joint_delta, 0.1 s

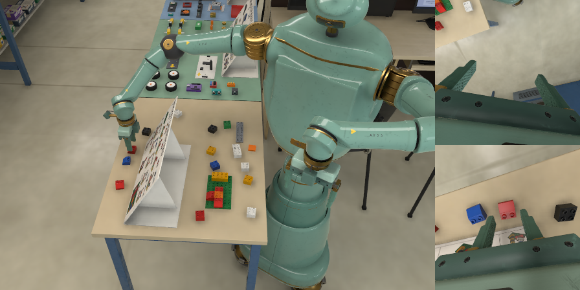R joints 73 70 -120 56 -79 55 25, 345 -637 47, -1 0 -100, -89 -46 1, 47. L joints 117 34 -106 101 139 -101 95, 451 149 375, 0 0 -100, 0 100 0, 110. Torso joints 424. Base. Camera 1149 314 1213, -60 -39 -70, -55 84 0

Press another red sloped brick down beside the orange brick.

R478486508474521494486500 L500500500499500500500500 B500500500
